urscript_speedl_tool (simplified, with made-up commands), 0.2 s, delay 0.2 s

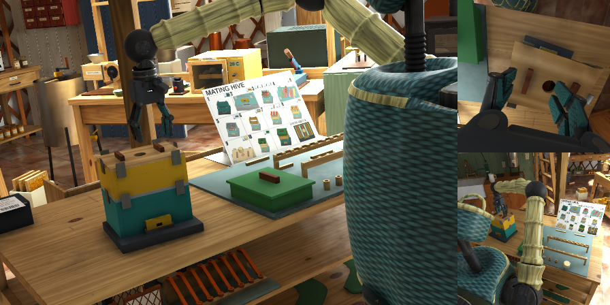R -245 384 1578, -1 100 1, -89 -1 -45, 72. Base. Camera 654, -3 28 96, 99 10 0

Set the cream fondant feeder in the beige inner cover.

speedl(in_tool([0.030, -0.237, 0.023, 0.01, -0.02, -0.08]), a=5)
rq_move(91)
set_base([0.000, 0.000, 0.00])
